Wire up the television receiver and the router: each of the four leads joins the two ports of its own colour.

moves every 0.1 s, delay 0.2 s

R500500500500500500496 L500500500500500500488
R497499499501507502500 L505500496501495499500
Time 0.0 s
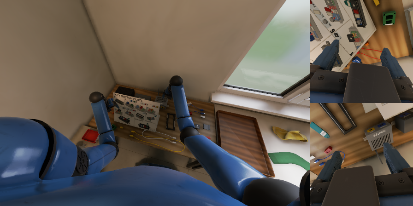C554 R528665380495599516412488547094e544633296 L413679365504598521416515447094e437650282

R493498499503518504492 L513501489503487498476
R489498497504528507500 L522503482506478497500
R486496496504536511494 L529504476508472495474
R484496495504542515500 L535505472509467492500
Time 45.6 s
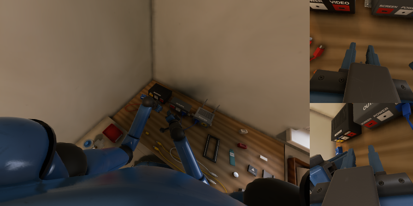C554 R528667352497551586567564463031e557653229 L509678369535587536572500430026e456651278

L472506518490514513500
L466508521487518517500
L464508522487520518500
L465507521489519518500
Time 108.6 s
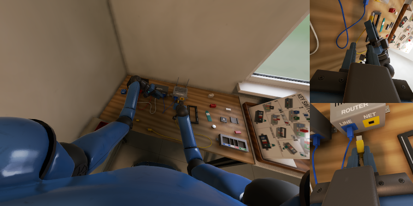C554 R552686386513564575596512474014e551651262 L511661385576564488563423490025e455633313

R507506510
R502502504500500499500
hold
hold
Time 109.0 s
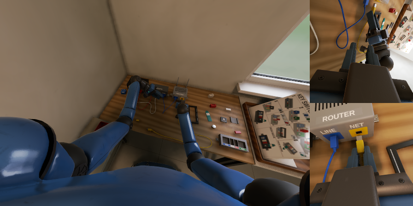C554 R559690391521564574596500472014e552649268 L511661385576564488563423490025e455633313

hold
hold
R501500503
R503500507
R503500507
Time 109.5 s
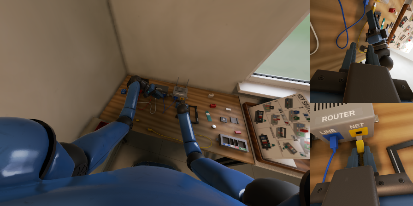C554 R559690391522564573596500472014e551649269 L511661385576564488563423490025e455633313

R501500505
R501499505
R501499505
R501500505
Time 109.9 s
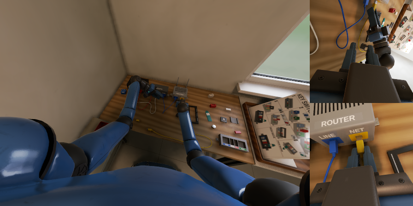C554 R560690394522564573596500472014e552648271 L511661385576564488563423490025e455633313

hold
hold
hold
R502500505
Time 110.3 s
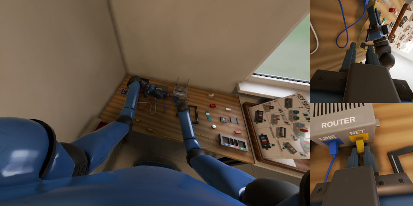C554 R560690395522565573596500472014e552648273 L511661385576564488563423490025e455633314

R503500509
R504500513
R504500515
R504500514
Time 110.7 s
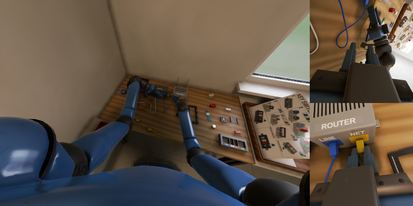C554 R561690396522565573596500472014e552647274 L511660385576564488563423490025e455633314

hold
hold
R502500505
R500500500
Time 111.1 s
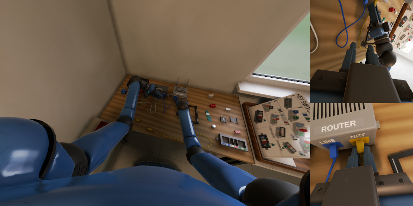C554 R561690398522565573596500472014e552647277 L511660385576564488563423490025e456634315

R499500498
hold
hold
hold
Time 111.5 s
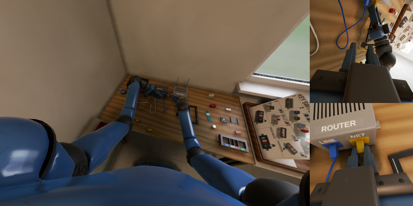C554 R561690396522565573596500472014e551647273 L511661385576564488563423490025e455633313

hold
hold
R500500499500500500512
R499498498 L498499498501500501500
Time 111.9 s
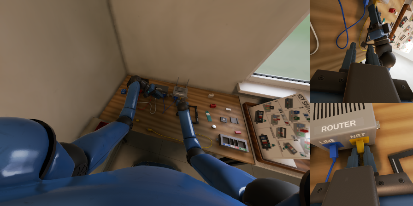C554 R561690396522564573596500472014e552647273 L511661385576564488563423490025e455633313

R497491492 L490499495505499506500
R493482483499498500500 L480499491510500510500
R485478474497493500500 L471499486516501514500
R475480467495487499500 L464498484522502516500
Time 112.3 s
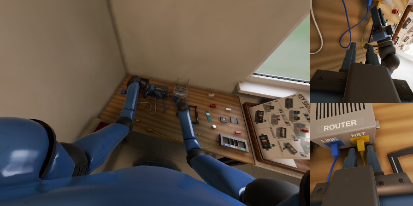C554 R560688394521565573596500472026e551648272 L508661383572569492568428487025e455635311

R465488462493479497500 L459498482527505516500
R457496460490472495500 L457499480530507515500
R453501460489468494500 L458499480532508513500
R452502459490468493500 L461499481531510510500
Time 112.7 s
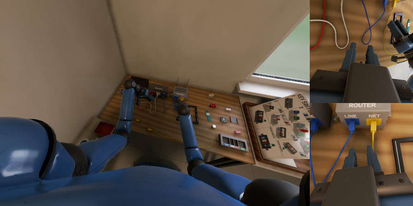C554 R547681379506571570600495497026e551651261 L491660377555582517580455461025e452644297

R452502458491468491500 L467499483527510507500
R452502458492468490500 L473499486523509504500
R453503458493469490500 L480500490518508502500
R453503457495470490500 L485500493513506501500
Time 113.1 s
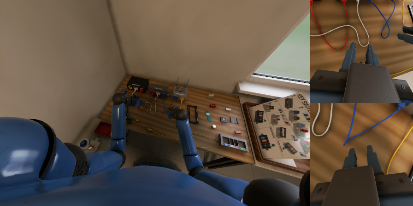C554 R524682359482582554585485550026e551653251 L474659368549573548576491435025e447653269

R454503457496470489500 L492500496507503501500
R456503458497471488500 L498500499502501500500
R460503462499474490500
R465502467500477491500
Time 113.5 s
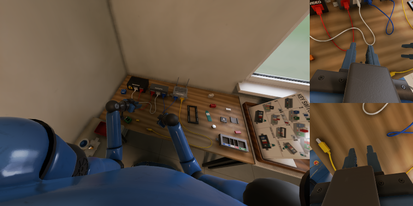C554 R506682342476588541556478580026e550653248 L470659366551567554572500431025e446654263

R473502473500482493500
R480501480500487495500
R489501489500493497500
hold
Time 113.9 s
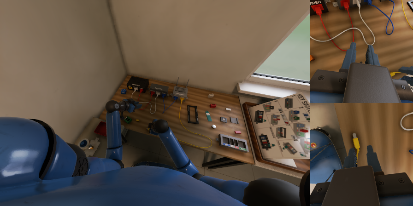C554 R492683329476591534526473593026e549654246 L470659366552567553572500431025e446654263

hold
L500500500
R500500501499500500500
R498501502496500498500
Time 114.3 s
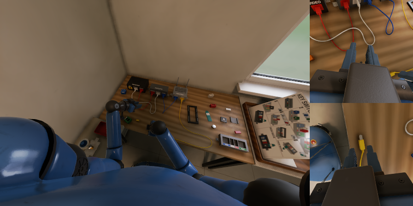C554 R490684327477592533522472594026e548654246 L470659366552567553572500431025e446654263

R496502503493501495500
R493503505490503493500
R492505507487503491500
R492506508485502490500
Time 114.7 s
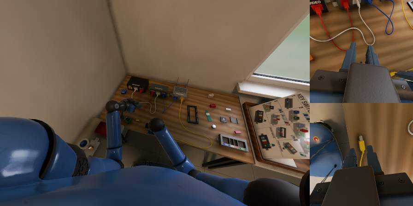C554 R489684328482595526522478595026e545653250 L470659366552567553572500431025e446654263

R492507507485502489500
R494513505488501491500
R496519503493500495500
R499520501497500498500
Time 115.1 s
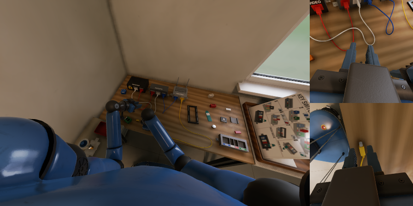C554 R485688331497600505523496597026e535648264 L470659366552567553572500431025e446654262

R500516500499500500474
R500509499
hold
R500500500
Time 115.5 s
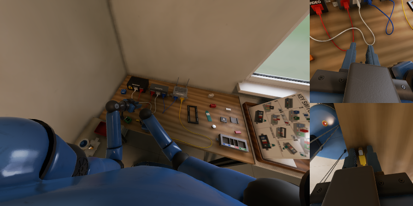C554 R485696332500600499523501597026e532646268 L470659366552567553572500431025e446654263

hold
hold
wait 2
R499487501500502500500 L492502500496494494500
R497473503500505501500 L483505500491486487500
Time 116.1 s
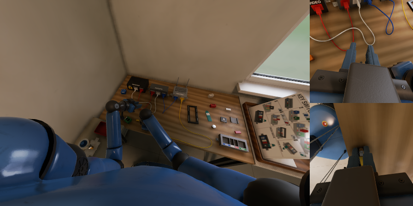C554 R485696332500600500523500597012e532646268 L470659366552567553572500431025e446654263

R490465512501515503500 L475507499487479481500
R483462523502527505500 L471508499486475476500
R476465533501537508500 L470509499489474473500
R472472539499544510500 L471509498492475474500
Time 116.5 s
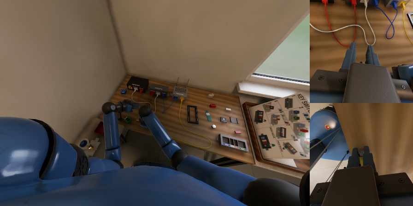C554 R483686334498600501534500594012e530645271 L463661366553564555582478447025e446654261

R469479543494545515500 L476507498494480479500
R468484545489543521500 L483505498497485485500
R469489545485538527500 L492503499499492492500
R470492543485533532500
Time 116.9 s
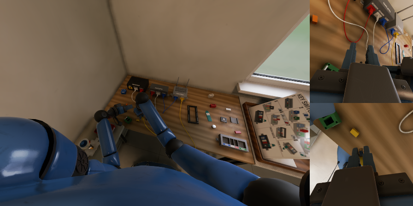C554 R471673351483599503582512556012e524636285 L451665365553552566579442482025e448654254

R473494539489526533500
R477496532494521530500
R483497524497516524500 L500499499500500500500
R488498516499511517500
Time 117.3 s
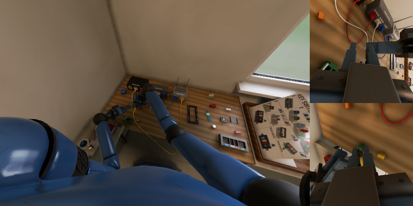C554 R458670370443582501582557505012e525627297 L449666365552549570576436489025e449654252

R494499508500506509500
R498501502501502503500 L500500500
R500500500501500501500
hold
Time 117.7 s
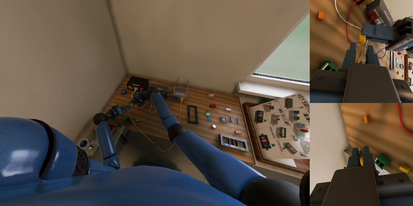C554 R452668378425565511564576490012e528628298 L449666365552549570576436489025e449654252

hold
L502502503
L504505507499499500500
L506507509
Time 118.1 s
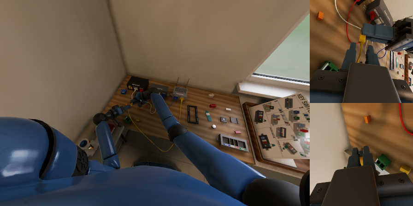C554 R452668378424564511563577491012e528628298 L449666365552549570576436489025e449654252

R500500500 L507507510499499500500
L506506510499498501500
L505505508
L503503503
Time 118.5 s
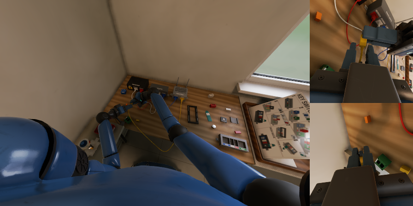C554 R452669378424564511564577491012e528628297 L451668369551550570576436491025e448654254

hold
hold
L500500500500500500475
hold
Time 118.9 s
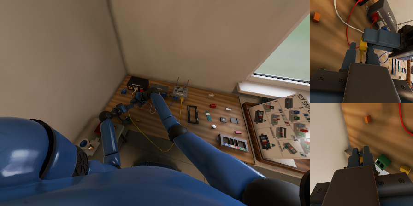C554 R452669378424564511564577491012e528628298 L453670371550551570576436492025e447654255

hold
hold
hold
hold
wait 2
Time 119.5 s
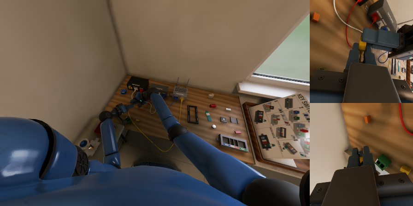C554 R452669378424564511563577491012e528628297 L453670371550551570576436492014e447654255

R501499500500500500513
hold
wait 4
R506495499
R517486499
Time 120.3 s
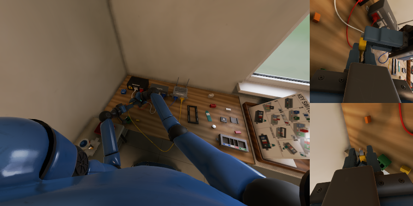C554 R452669378424564512564577491025e528628297 L453670371550551570576436492014e447654255

R522481498
R520483496
R513489496 L498501505500500502500
R506495498 L494504515500501505500
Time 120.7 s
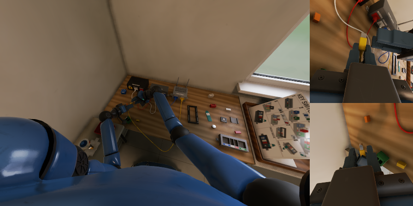C554 R458663377424564512564577491025e531631296 L453670371550551570576436492014e447654255

L490508526501503509500
L487512535502503513500
L485514541503503516500
L483515545503504517500
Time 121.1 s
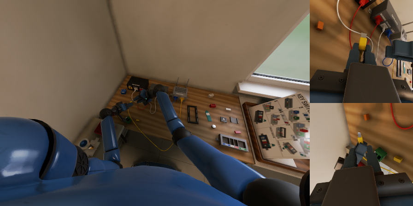C554 R462660376424564512564577491025e533632295 L450672378548554569581442490014e445654262

L482516547504504518500
L482516548504504519500
L482516547505504519500
L482516546505504518500
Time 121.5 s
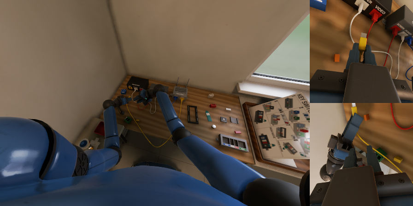C554 R462660376424564511564577491025e533632295 L443679397537561570592465482014e441651279

L484515542504504516500
L488513536504503512500
L494511528503502508500
L499508520502501505500
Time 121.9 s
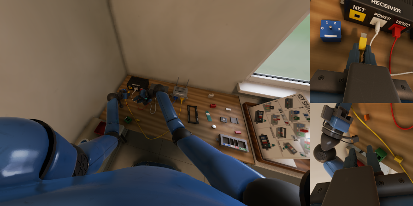C554 R462661376424564511564577491025e533632295 L436686417526565572596491474014e438644297

L501505512
hold
hold
hold
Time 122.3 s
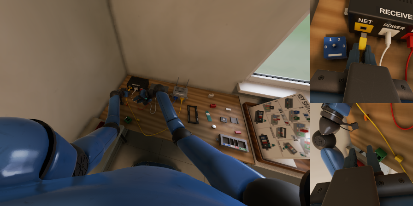C554 R462661376424564511564577491025e533632295 L435690427522564574596500471014e437638307

hold
L500500504
R500500500 L501499508499499500500
L502499508
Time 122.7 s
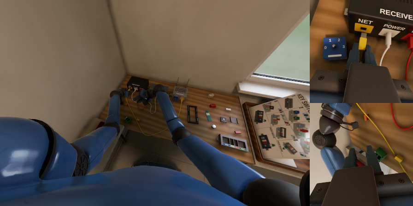C554 R462660376424564511564577491025e533632295 L435690427522564574596500472014e437638307

L502499505500500500500
L501500504
L501499505
L501499504
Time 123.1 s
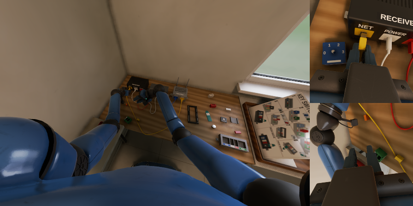C554 R462661376424564511564577491025e533632295 L435690430521565573596500472014e437635310

hold
L501499502
hold
R500500500
L502499505500500500500
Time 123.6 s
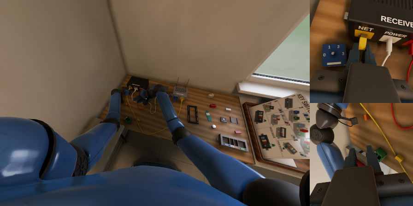C554 R462661376424564511564577491025e533632295 L436690431521565573596500472014e437634312

L503500509499500500500
L503500511
L503500513
L503500512
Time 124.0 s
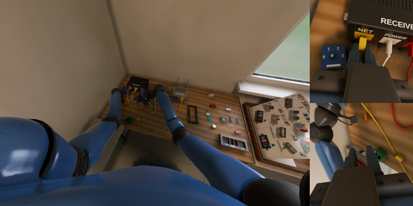C554 R462660377424564512564577491025e533632296 L436690433521566572596500472014e437633314

hold
hold
L501500504
L499500500
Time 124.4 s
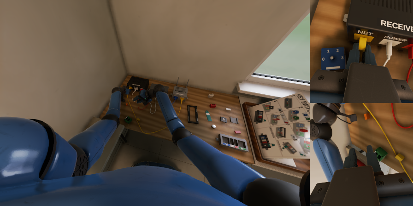C554 R462660377424564512564577491025e533632296 L436691435521566572596500472014e437631317

L499500499
L500500498
hold
hold
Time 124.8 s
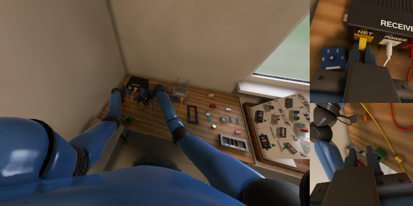C554 R462661376424564511564577491025e533632294 L436690433521566572596500472014e437633313

hold
hold
R513500495495506499504 L500500499500500500512
R528501490490512497509 L500500500
R540503485486517496500
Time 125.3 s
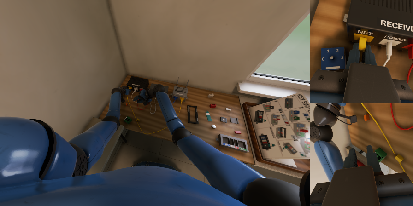C554 R462661376424564512564576489025e534633293 L436690433521566573596500472014e437633314

R548504483483521496505
R553505481482524497500 L500499500
R557505479481527497504 L500498499
R559505478482528496500 L498491493
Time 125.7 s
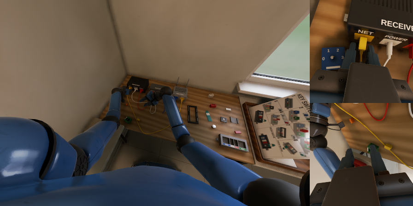C554 R478662370431571516561569460038e540640286 L436691433521566572596500472026e437632314

R558504479483528497504 L496482485
R558504479484528498500 L493475477500500500503
R558505478485529498504 L491471470500499500500
R558505478486530498500 L490470462500498500500
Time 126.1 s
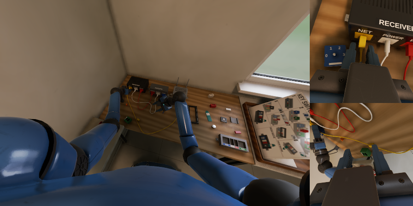C554 R503664361442578523538550422046e548647274 L435687430521566572596500472026e437636309

R558504479488530499504 L488470456500498500500
R558504480489530499500 L487470454500498500500
R558505479490530499504 L487471454500497500500
R559505479491530500500 L487472453499497500500
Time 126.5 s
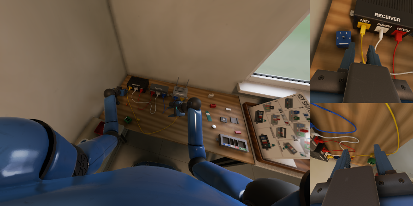C554 R529665351455585529499532405054e554651262 L430674414519566573597500475029e438645294

R559505479492531501500 L487472453499497500500
R558505479494531501500 L487472454
R558505479495531501500 L487473455500498500500
R559504479496531502500 L489476460500497500500
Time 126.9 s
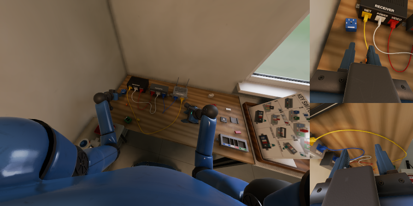C554 R555667342469589535455519413058e557653253 L424661393515566573598500480029e439651279

R559504480497531503503 L491479466499498500500
R558505480498531503500 L492483473499499500500
R558505480500530503500 L494489481
R558505479501530503500 L497494490500499500500
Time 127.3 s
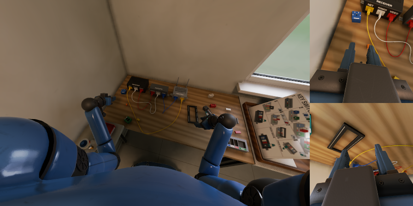C554 R580669333483590541419511442058e557654246 L419650375513567574599500483029e441653270

R558505479502529504500
R554505481502527504500
R548504483503524504500
R540503486503520503500
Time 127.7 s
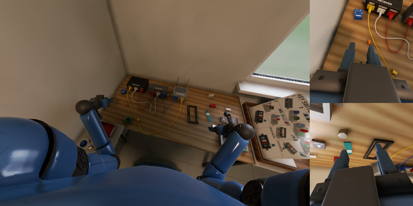C554 R605671323497589546402506483061e558654244 L418647369512567574599500484029e441653268

R530502490502515502500
R517501495501508501500
R506500498
hold
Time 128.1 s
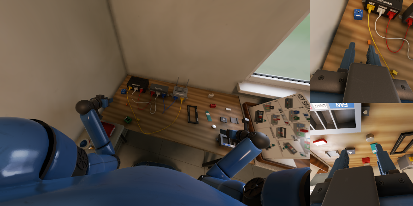C554 R623673317507587549401500514061e560654244 L418647369512567573599500484029e441653268

hold
B500499500
B503492503
B509480507
B515466511
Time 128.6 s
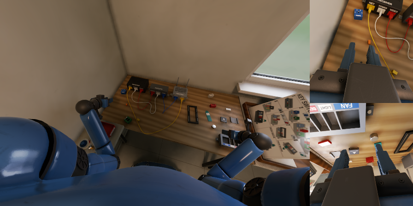C554 R624673316508587549401500516061e560654244 L418647369512567573599500484029e441653268

B520456515
B523450517
B524449517
B521453516
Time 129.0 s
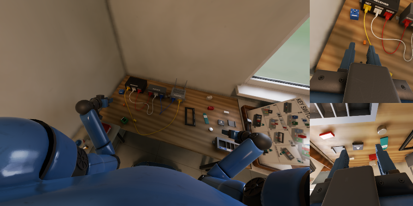C554 R625672316508587549401501516061e562654245 L418647369512567574599500484029e442653268

B517462513
B511475509
B505488505
hold
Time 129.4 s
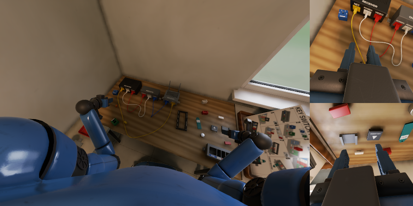C554 R623673316507587549401500516061e559653244 L417647369511567573599501484029e439653267

hold
L497500499
hold
hold
